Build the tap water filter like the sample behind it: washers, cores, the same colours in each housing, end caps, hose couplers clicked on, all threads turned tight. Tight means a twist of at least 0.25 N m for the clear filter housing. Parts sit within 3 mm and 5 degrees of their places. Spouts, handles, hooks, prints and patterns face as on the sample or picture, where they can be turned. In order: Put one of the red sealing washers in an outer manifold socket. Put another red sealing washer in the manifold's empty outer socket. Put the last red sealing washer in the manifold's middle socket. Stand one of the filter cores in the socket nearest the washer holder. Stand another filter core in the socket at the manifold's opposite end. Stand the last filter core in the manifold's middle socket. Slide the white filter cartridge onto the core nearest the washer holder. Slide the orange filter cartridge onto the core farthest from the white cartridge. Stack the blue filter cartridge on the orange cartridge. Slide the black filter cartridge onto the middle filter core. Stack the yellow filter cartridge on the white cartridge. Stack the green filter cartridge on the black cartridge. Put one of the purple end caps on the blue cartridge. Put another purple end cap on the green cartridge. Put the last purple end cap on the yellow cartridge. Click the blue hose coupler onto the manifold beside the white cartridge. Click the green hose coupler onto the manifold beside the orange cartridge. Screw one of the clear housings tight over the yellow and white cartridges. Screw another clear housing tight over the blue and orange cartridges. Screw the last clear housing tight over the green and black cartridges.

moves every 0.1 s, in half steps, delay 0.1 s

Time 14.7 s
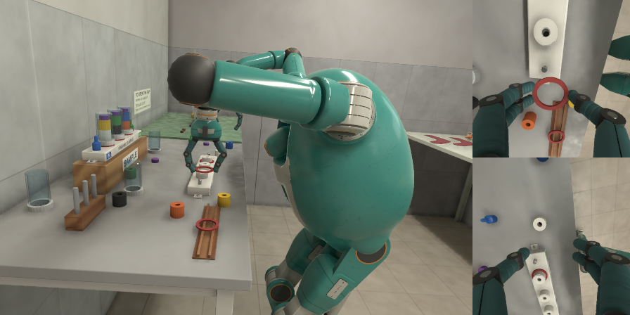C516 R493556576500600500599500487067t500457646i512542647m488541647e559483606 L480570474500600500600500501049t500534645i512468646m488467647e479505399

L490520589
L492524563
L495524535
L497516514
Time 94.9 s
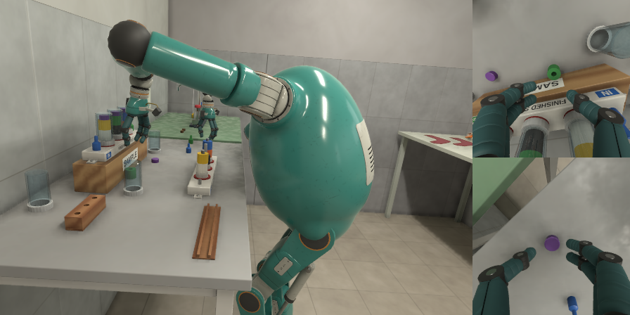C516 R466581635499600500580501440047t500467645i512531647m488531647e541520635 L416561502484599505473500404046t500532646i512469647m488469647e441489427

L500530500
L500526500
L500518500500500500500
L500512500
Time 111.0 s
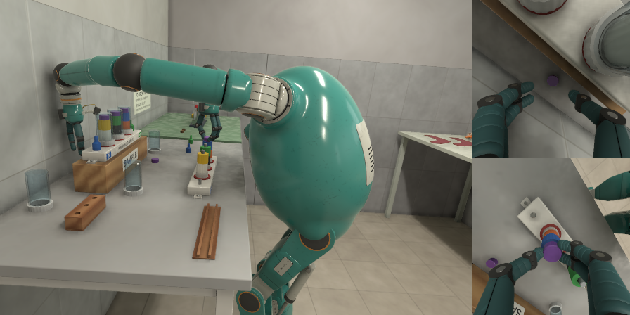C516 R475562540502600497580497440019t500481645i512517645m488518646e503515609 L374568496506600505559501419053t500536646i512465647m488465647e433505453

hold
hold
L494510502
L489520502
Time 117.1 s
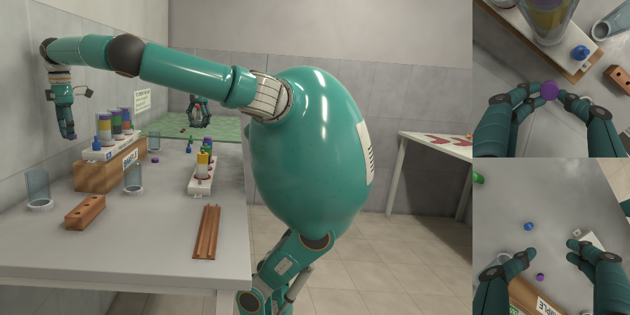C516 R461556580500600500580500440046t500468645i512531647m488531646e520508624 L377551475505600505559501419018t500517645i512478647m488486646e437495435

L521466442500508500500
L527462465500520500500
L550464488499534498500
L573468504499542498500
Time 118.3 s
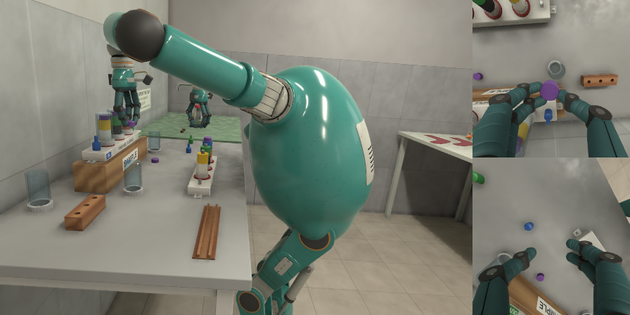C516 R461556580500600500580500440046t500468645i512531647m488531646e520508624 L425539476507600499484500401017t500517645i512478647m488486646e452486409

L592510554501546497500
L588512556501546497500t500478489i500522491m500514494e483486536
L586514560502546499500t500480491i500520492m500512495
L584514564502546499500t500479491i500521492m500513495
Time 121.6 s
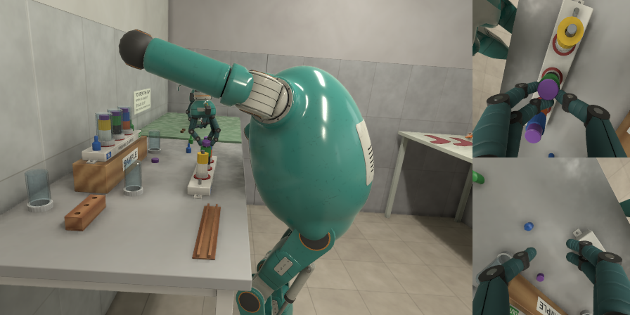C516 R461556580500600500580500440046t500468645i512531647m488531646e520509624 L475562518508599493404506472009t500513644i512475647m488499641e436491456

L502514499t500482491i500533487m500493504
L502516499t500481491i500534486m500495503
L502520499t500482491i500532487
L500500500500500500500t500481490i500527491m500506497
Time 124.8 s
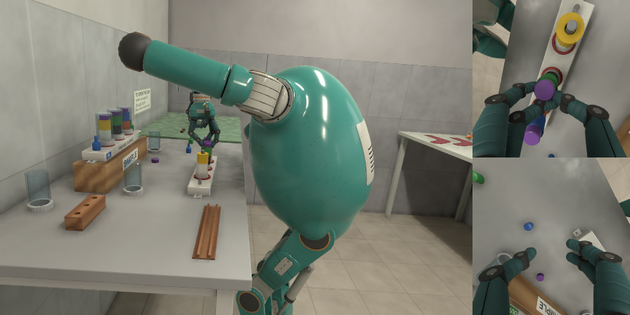C516 R461556580500600500580500440046t500468645i512531647m488531646e520508624 L474563518509599494404507472004t500509641i512472647m488504639e436492456

R498500501 L498500501500500500500
hold
hold
hold
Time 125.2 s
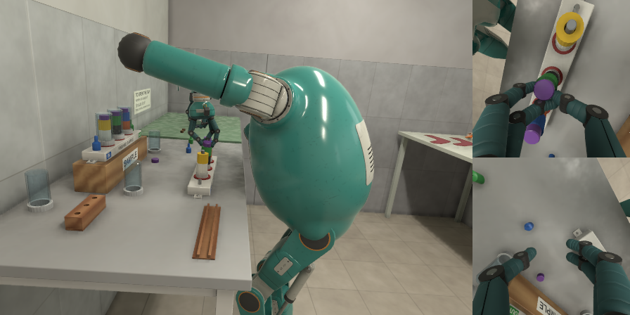C516 R461556580500600500580500440046t500468645i512531647m488531646e520509624 L474563518509599494404507472003t500508641i512472648m488504639e436492456

hold
L500500500500500500500i500542482
hold
hold
hold
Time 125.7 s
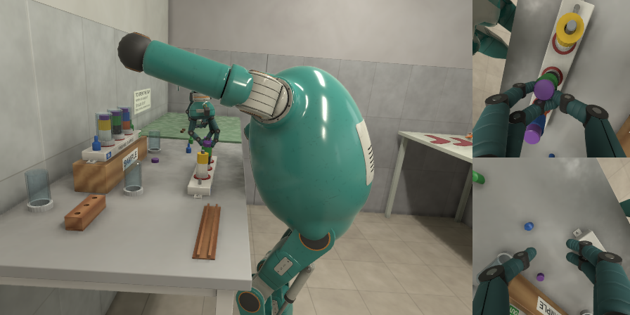C516 R461556580500600500580500440046t500468645i512531647m488531646e520508624 L474563518509599494404507472003t500508641i512471648m488504639e436492455

Lt500480488i500531489m500506496
Lt500494497i500510498m500502499
L500502500t500501500i500499500m500499500
Lt500502500i500498500m500497500
Lt500503500i500497500m500496500
Lt500505500i500497499m500493501
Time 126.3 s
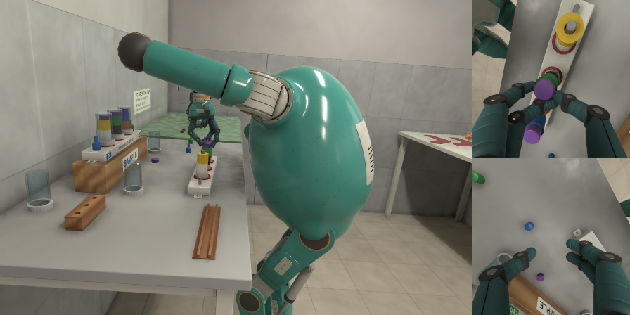C516 R461556580500600500580500440046t500468645i512531647m488531646e520508624 L474563518509599494404507472008t500511642i512469648m488503639e436492455

Lt500516502i500490498m500475506
Lt500519503i500492498m500469507
Lt500516503i500497499m500466506
Lt500509502i500503500m500470504
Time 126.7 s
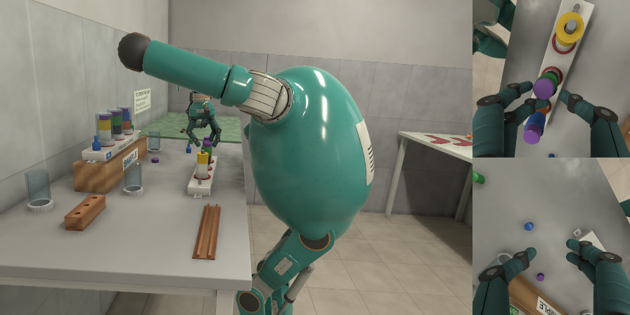C516 R461556580500600500580500440046t500468645i512531647m488531646e520508624 L474563518509599494404507472033t500524644i512462647m488485643e436492456

Lt500505501i500506500m500482502
Lm500499500
Lm500507500
hold
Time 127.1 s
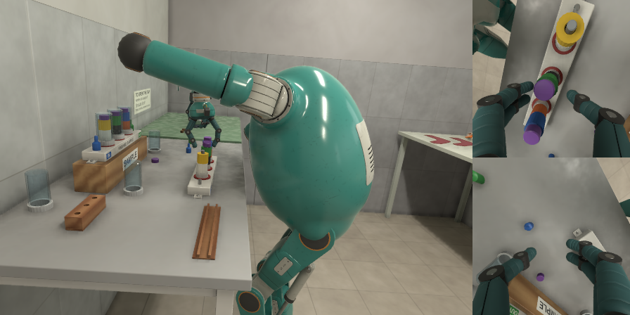C516 R461556580500600500580500440046t500468645i512531647m488531646e520508624 L474563518509599494404507472054t500533645i512465647m488459647e436492456

L500498500
L500496500m500502500
L500496500
L502496499502500503500
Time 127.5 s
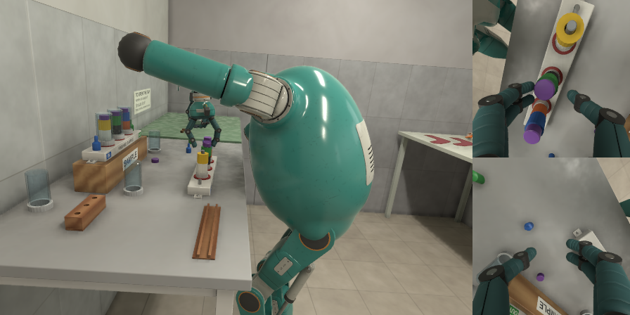C516 R461556580500600500580500440046t500468645i512531647m488531646e520508624 L474563518509599494404507472051t500534645i512466647m488466647e436492455

L503496498503500505500
L508494494506500508500
L509494492507500510500
L509494492507500510500
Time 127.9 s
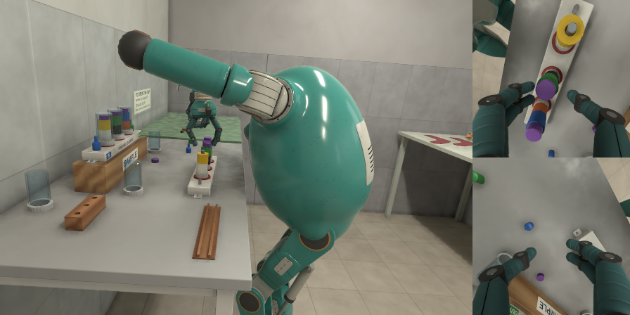C516 R461556580500600500580500440046t500468645i512531647m488531646e520508624 L475561518505600496404504472050t500534645i512466647m488466647e436491455

L508494494506500508500
hold
hold
L500502500501500502500t500499500i500501500m500501500
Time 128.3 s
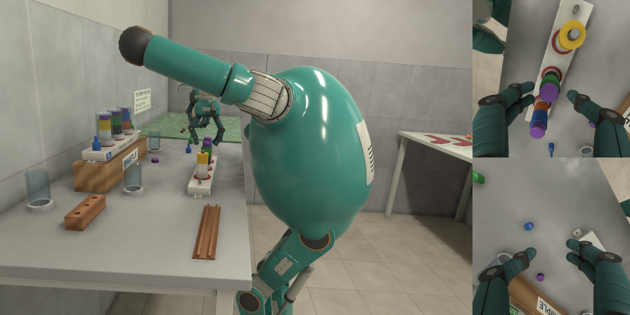C516 R461556580500600500580500440046t500468645i512531647m488531646e520508624 L476560517499600500404499473050t500534645i512466647m488466647e437489454

L501502497506500506500t500495500i500505500m500505500
L504502495510502508500
L505502497513502508500t500495500i500505500m500505500
L504502499512500507500t500495500i500505500m500505500
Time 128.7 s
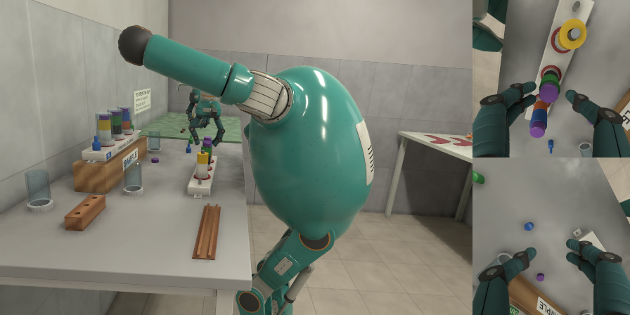C516 R461556580500600500580500440046t500468645i512531647m488531646e520508624 L477561516496600504404497473044t500530646i512470647m488470647e437488453

L502500499t500495500i500505500m500505500
L500500500501500502500t500495500i500505500m500505500
Lt500495500i500505500m500505500
Lt500495500i500505500m500505500
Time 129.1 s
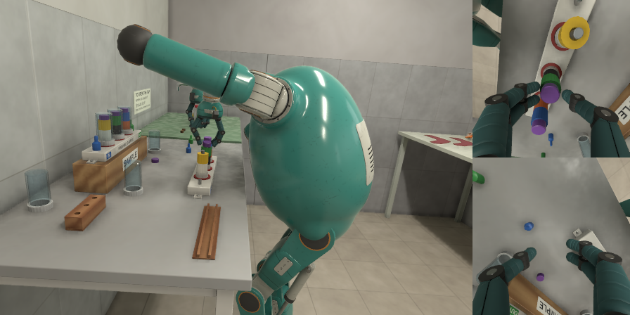C516 R461556580500600500580500440046t500468645i512531647m488531646e520508624 L477561516493599510404495473032t500525645i512475647m488475647e437488452

Lt500495500i500505500m500505500
Lt500498500i500505500m500505500
Lt500501500i500501500m500505500
Lt500494498i500504499m500504499
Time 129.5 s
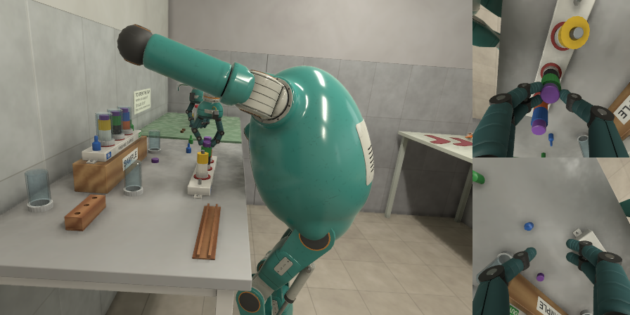C516 R461556580500600500580500440046t500468645i512531647m488531646e520508624 L477561516492599509404495473024t500521646i512479647m488480647e437488452

Lt500483494i500512496m500510496
Lt500475489i500517493m500516493
Lt500480492i500514495m500513495
Lt500480492i500515495m500514495
L500498500499500498500t500480491i500516494
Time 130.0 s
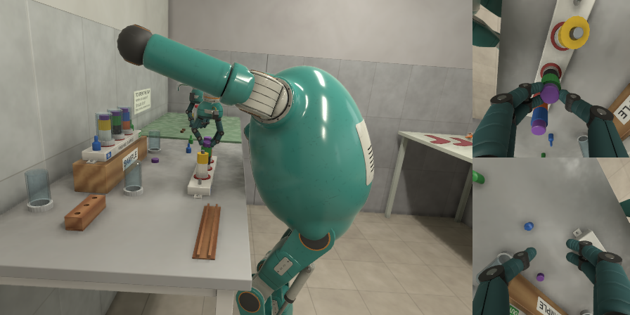C516 R461556580500600500580500440046t500468645i512531647m488531646e520508624 L477561516492599509404495473020t500519645i512481646m488482646e437488452

L497500499492500496500t500479491m500515494
L494500502487500492500i500517494
L491500504483500490500t500478491m500516494
L491500504483500490500t500478490
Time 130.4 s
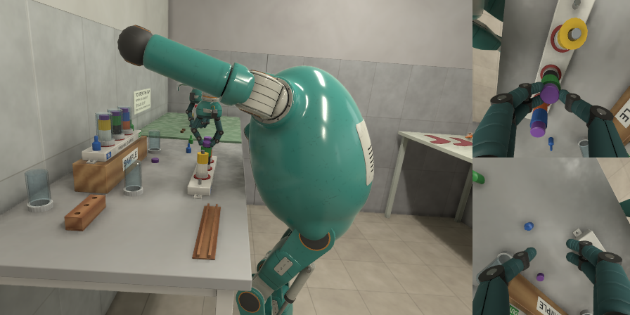C516 R461556580500600500580500440046t500468645i512531647m488531646e520508624 L477561516496600504404497473020t500519645i512481647m488482646e437489453

L497500502488500493500i500518493m500517493
Lt500477490
L500500500t500477489i500519492m500518493
Lt500476489
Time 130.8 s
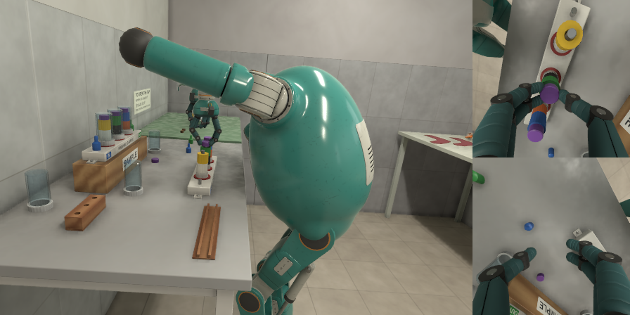C516 R461556580500600500580500440046t500468645i512531647m488531646e520508624 L476561517501600496404500473020t500519645i512481647m488482646e437489456

Li500520492
L500502500498500497500t500475488m500519492
L498504501495500496500
L500508500
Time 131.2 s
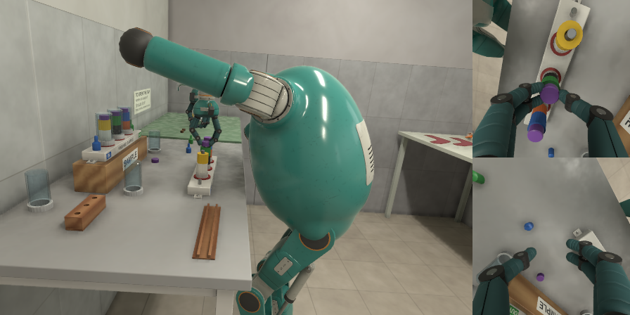C516 R461556580500600500580500440046t500468645i512531647m488531646e520508624 L476561517501600496404500473020t500518645i512481646m488482646e437490456

L500512500499500498500
L499516498
L499516498
L499520498
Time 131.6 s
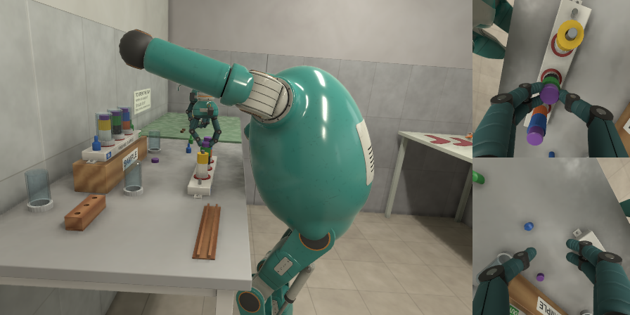C516 R461556580500600500580500440046t500468645i512531647m488531646e520508624 L476562517503600494404502473019t500518645i512481646m488482646e436491456

L499524498
L497500499
hold
hold
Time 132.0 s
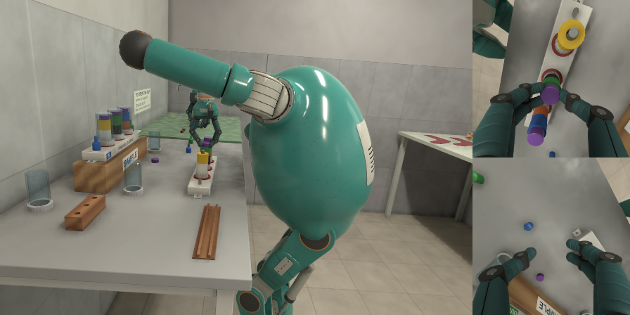C516 R461556580500600500580500440046t500468645i512531647m488531646e520509624 L476562517504600494404502473020t500518645i512482646m488482645e436491456

hold
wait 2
L500500500t500485494i500512496m500511496
Lt500499500i500501500m500501500
L500496500t500501500i500499500m500499500
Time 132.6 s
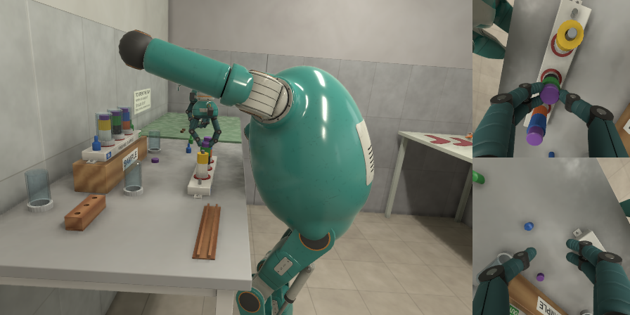C516 R461556580500600500580500440046t500468645i512531647m488531646e520508624 L476562517504600494404502473020t500519645i512481646m488482645e436491456

L500492500t500502500i500498500m500498500
L499484498t500503500i500497500m500497500
L498472497t500507500i500493500m500493500
L489456483t500516500i500485500m500483500
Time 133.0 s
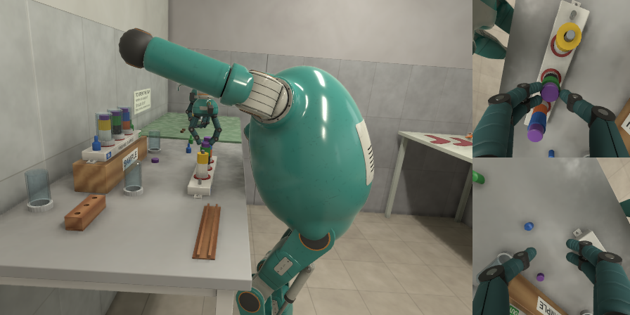C516 R461556580500600500580500440046t500468645i512531647m488531646e520508624 L475559516503600494404502473027t500522646i512478646m488478646e436490456

L476446468501500502500t500519500i500482500m500481501
L462450444i500486500
L451462424501500502500m500493500
L445478414
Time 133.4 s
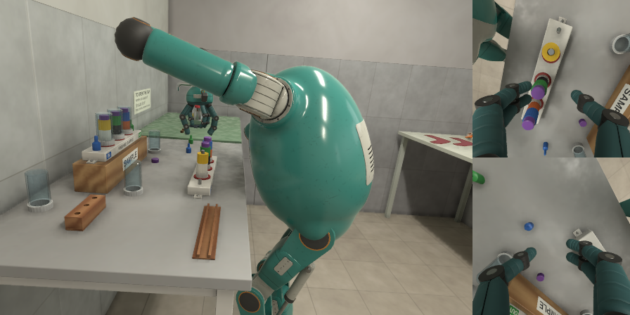C516 R461556580500600500580500440046t500468645i512531647m488531646e520508624 L469549507503600495404501473064t500541646i512461647m488460647e439485444

L442488414501500502500
L442496414e542508387
L441500412e551506393
L441506412501500502500
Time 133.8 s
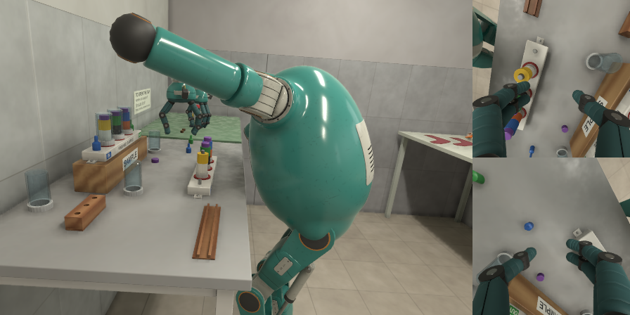C516 R461556580500600500580500440046t500468645i512531647m488531646e520508624 L457546489502600497404501473066t500542646i512459647m488459646e446487419

L441510412
L441510412
L442512414499500503500
L442516414
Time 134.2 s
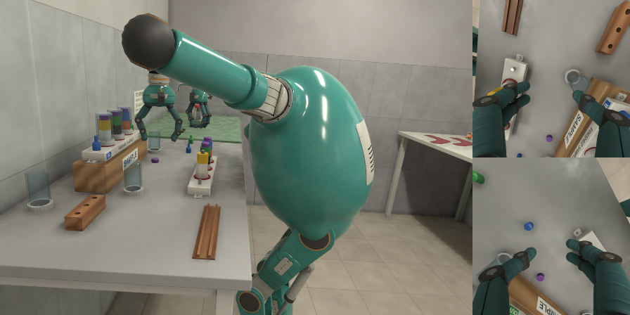C516 R461556580500600500580500440046t500468645i512531647m488531646e520508624 L446548472502600498404501473066t500542646i512459647m488459646e459489399

L443516415501500502500
L442518414
L443518415501502502500
L446518420
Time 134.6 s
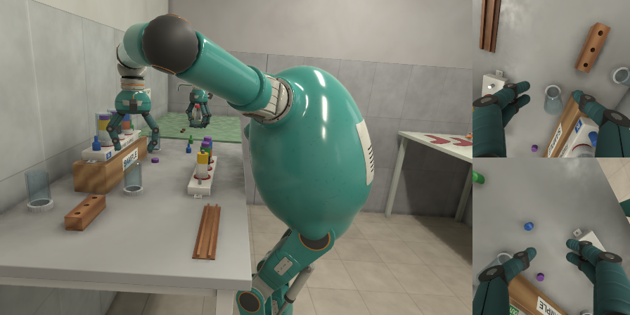C516 R461556580500600500580500440046t500468645i512531647m488531646e520508624 L432552451501600499404501473066t500542646i512459647m488459646e471490389

L455518429501500502500
L468514449
L479508468499500503500
L488504486
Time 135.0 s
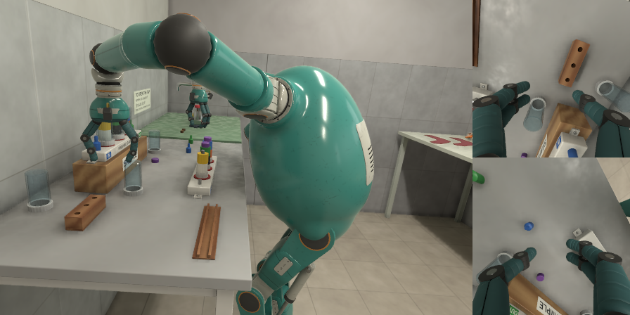C516 R461556580500600500580500440046t500468645i512531647m488531646e520508624 L423556438500600500404500474066t500542646i512459647m488459646e477490386

hold
L500500500500500500500
hold
B500501501
B499504511
B497511528
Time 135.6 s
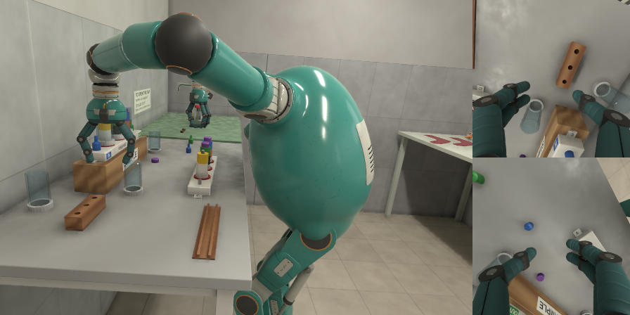C516 R461556580500600500580500440046t500468645i512531647m488531646e520508624 L422556436499600500404500474066t500542646i512459647m488459646e477490385

B495518546
B494522555
B495522554
B496518543
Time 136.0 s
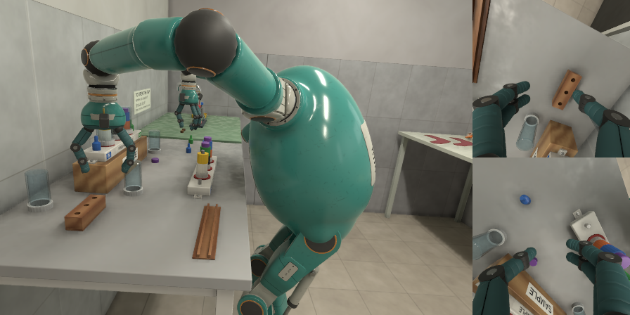C516 R451556561500600500587500450046t500468645i512531647m488531646e504508612 L429556414499600500407499462066t500542646i512459647m488459646e490490370

B498510525
hold
hold
hold
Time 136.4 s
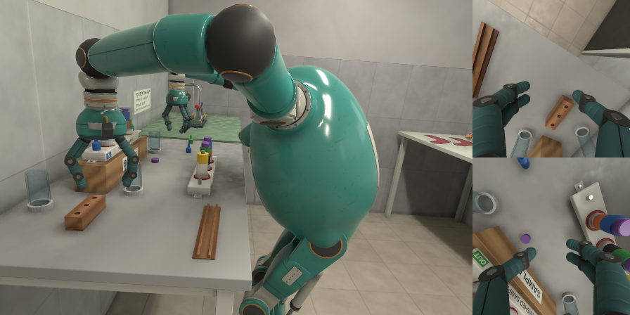C516 R444556546500600500591500458046t500468645i512531647m488531646e493508602 L436556398499600500411500455066t500542646i512459647m488459646e500490360

hold
hold
hold
hold
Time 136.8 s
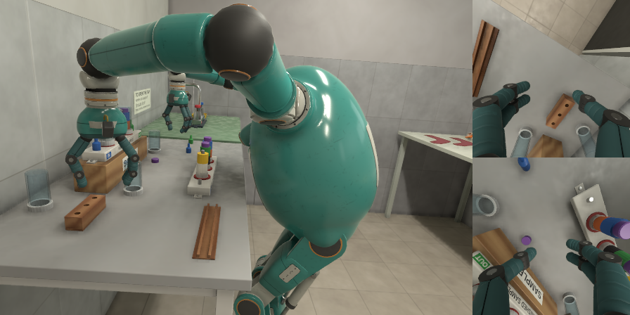C516 R444556548500600500590500457046t500468645i512531647m488531646e493508603 L436556399499600500411500455066t500542646i512459647m488459646e500490360

R494506502500508500500
R487512502500516500500
R475522502500526500500
R463532506500534500500
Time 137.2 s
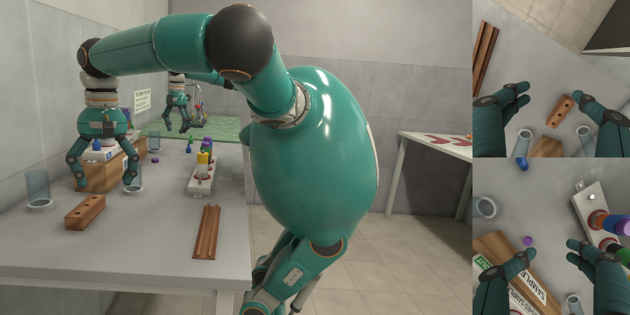C516 R443557548500600500588500452046t500468645i512531647m488531646e493509602 L436556399499600500411499455066t500542646i512459647m488459646e500490360

R451546506500538500500
R445554508500538500500
R442558507501536502500
R445560508501536502500
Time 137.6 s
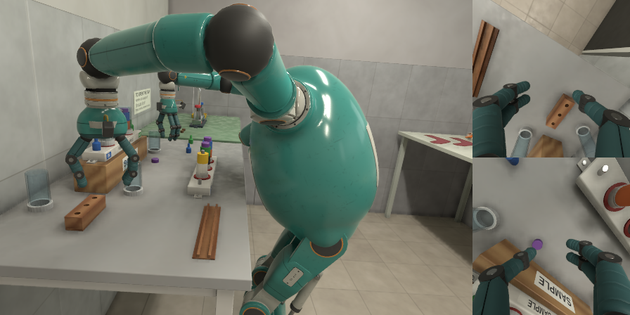C516 R433566549501600499572499431046t500468645i512531647m488531646e489514598 L436556399499600500411499455066t500542646i512459647m488459646e500490360

R454556507501538502500
R465548505501536502500
R479536502499528503500
R491526501498522501500
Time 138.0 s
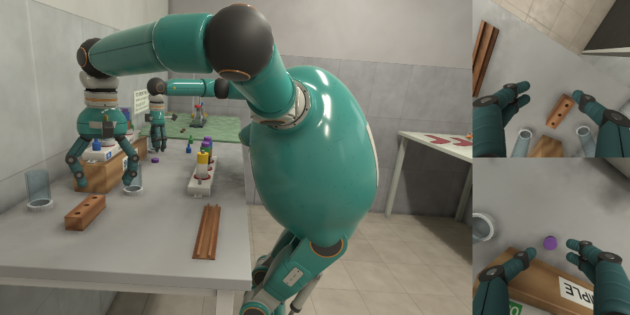C516 R423578550500600500551500414046t500468645i512531647m488531646e485520592 L436556399499600500411499455066t500542646i512459647m488459646e500490360

R497514499
hold
R500500500
hold
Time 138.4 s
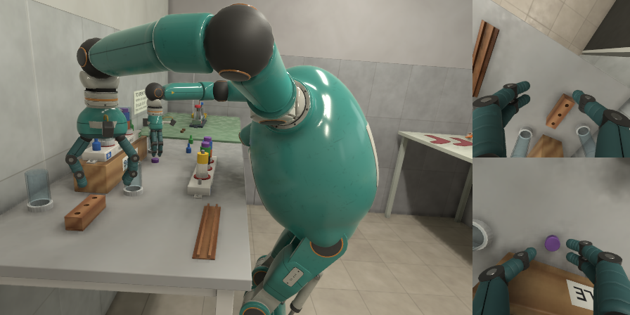C516 R422581550500600499542499409046t500468645i512531647m488531646e484522591 L436556399499600500411499455066t500542646i512459647m488459646e500490360

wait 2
R500510500t500505500i500494500m500496500
R500524500500502500500
R500532500t500505500i500494500m500496500
R500530500t500505500i500494500m500496500
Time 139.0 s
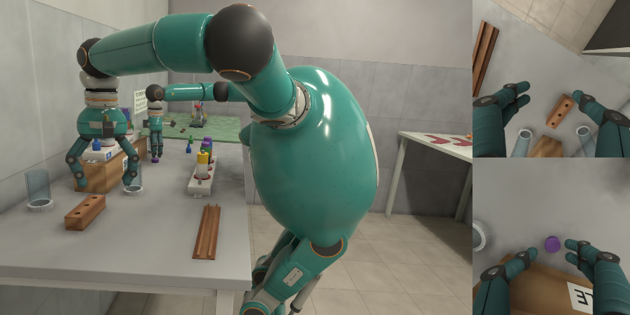C516 R422583550500600499542499409042t500470645i512529647m488530646e485523591 L436556399499600500411499455066t500542646i512459647m488459646e500490360

R500522500t500505500i500494500m500496500
R500514500t500505500i500494500m500496501
Rt500505500i500494500m500496501
Rt500505500i500494500m500495500
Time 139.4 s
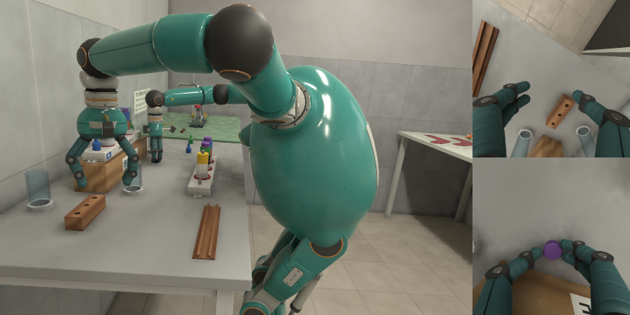C516 R422588550500600499541499409030t500476645i512522647m488525646e485525591 L436556399499600500411500455066t500542646i512459647m488459646e500490360

Rt500502500i500497500m500494500
Rt500499500i500499500m500494500
Rt500505498i500495498m500497499
R500498500t500516494i500487495m500491496
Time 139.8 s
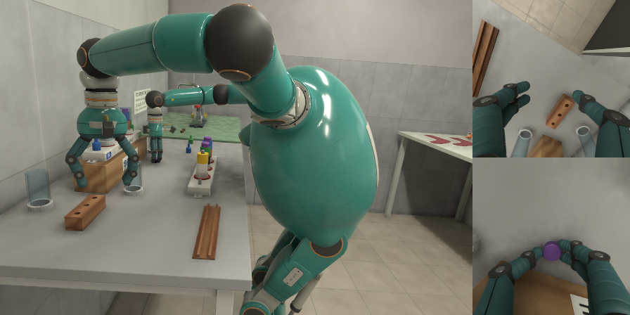C516 R422589550500600499541499409024t500478646i512518647m488520647e485525591 L436556399499600500411499455066t500542646i512459647m488459646e500490360

R499490498t500522491i500484494m500487495
R504476495501498502500t500520492m500487495
R517460482502496499500
R529450468502494499500
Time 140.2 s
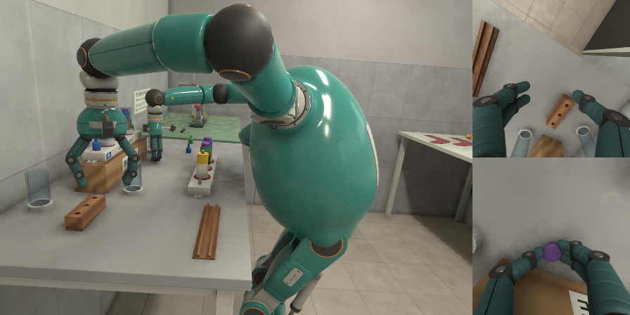C516 R422587550500600499541499409020t500481645i512517647m488519646e485524591 L436556399499600500411500455066t500542646i512459647m488459646e500490360

R543444452500490500500
R552444441500488500500
R559446434500488500500
R561450433499490498500t500521491i500483493m500484494
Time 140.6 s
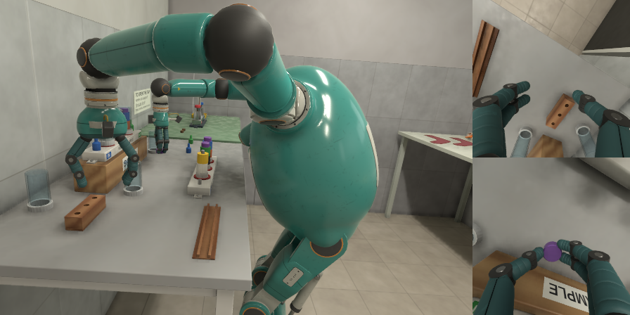C516 R431575540499600500548501412020t500481645i512517647m488519646e485519592 L436556399499600500411500455066t500542646i512459647m488459646e500490360

R561452433499490498500t500518492i500485494m500486495
R560454431499488498500
R561458430499488498500
R563460429499490498500t500518493
